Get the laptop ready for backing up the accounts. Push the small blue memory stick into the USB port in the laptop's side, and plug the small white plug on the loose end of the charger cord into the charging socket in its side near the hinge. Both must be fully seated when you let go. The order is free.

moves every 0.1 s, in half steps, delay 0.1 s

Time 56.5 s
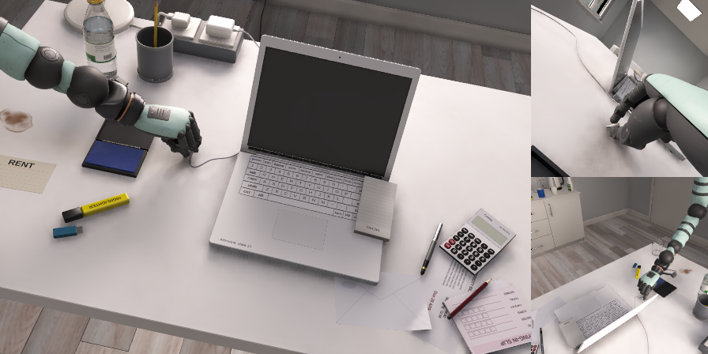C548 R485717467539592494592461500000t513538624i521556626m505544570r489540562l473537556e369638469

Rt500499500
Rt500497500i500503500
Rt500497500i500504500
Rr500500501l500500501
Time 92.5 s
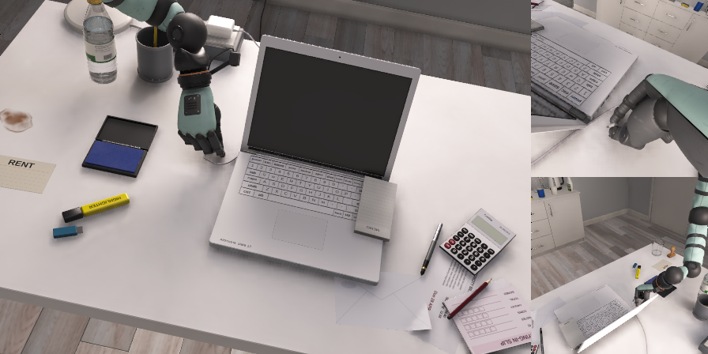C548 R499717470532595505494507400000t515537624i521555626m505544565r488542558l473539553e421624489

R500500497513494516500
R500500497511492515500
R498500496508488512500
R495502496505486510500
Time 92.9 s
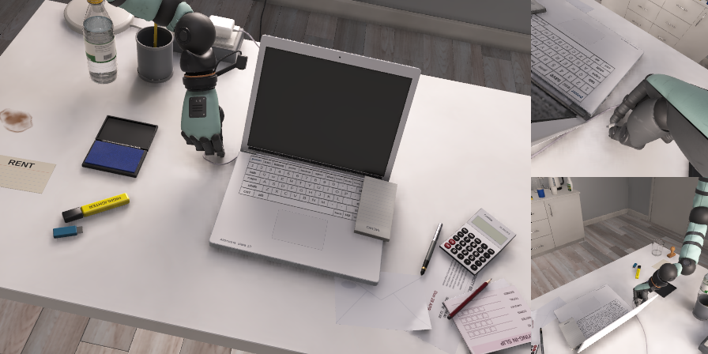C548 R499717470522597514498515401000t515537624i521554626m505544565r488542558l473539553e420624490

R497502495502488507500
R497500495500486506500
R497500495500486506500
R498500496500486506500
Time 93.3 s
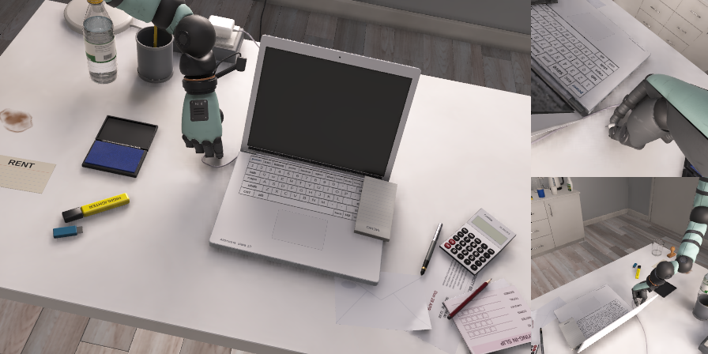C548 R498717469515597518507517402000t515537624i521554626m505544565r488542558l473539553e419624490

R500500497499488504500
hold
R498500499500498500500
hold
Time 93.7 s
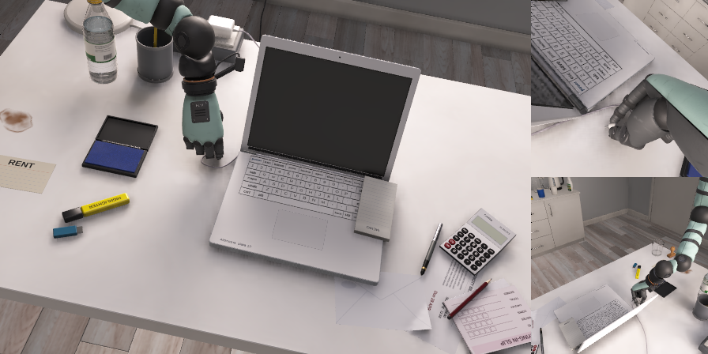C548 R498717468511598518514517402000t515537624i521554626m505544565r488542558l473539553e418624490

hold
hold
Rt502506498m500500501
R497502500497500500500i500493498r500500501
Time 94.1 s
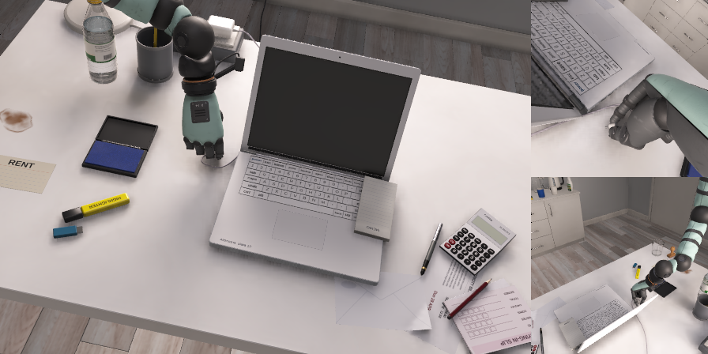C548 R498717468511598519514517402000t515537624i521554626m505544565r488542558l473539553e418624490

R497502500494500498500t502505499m500500502l500500501
R497500500495498496500i500494498r500499502
R496500499495498496500m500499502
R496502499494498498500i500495498l500500501
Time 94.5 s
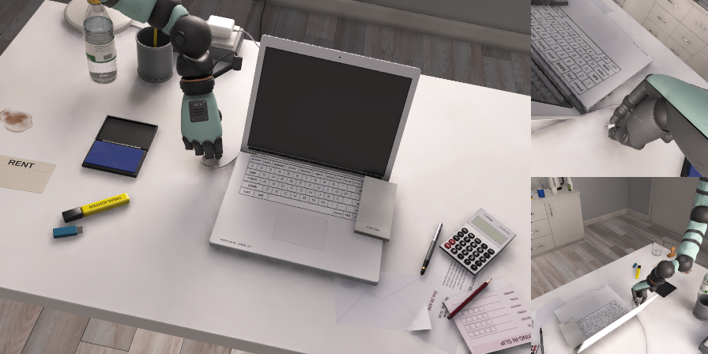C548 R497717468513598516515514402000t515536625i521554626m505544567r488541560l473539554e417624490

R497502500494498498500r500500501
R499500502495500496500m500500501
R497500500495500496500
R497502500493498496500
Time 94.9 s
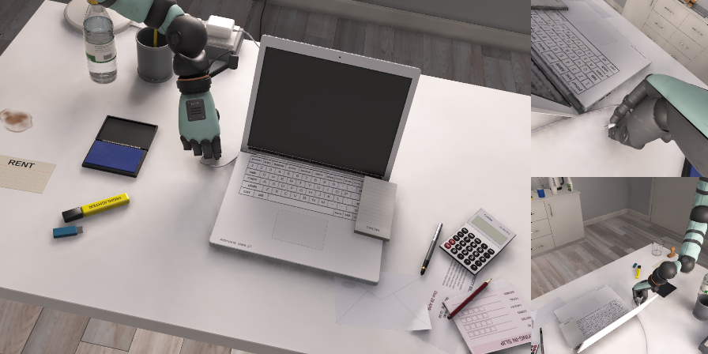C548 R497717468515598512516509402000t515536625i521554626m505543568r488541561l473539555e416624489

R497502500493498496500
R497502500495498496500
R497502497497500497500
R497500497496500499500
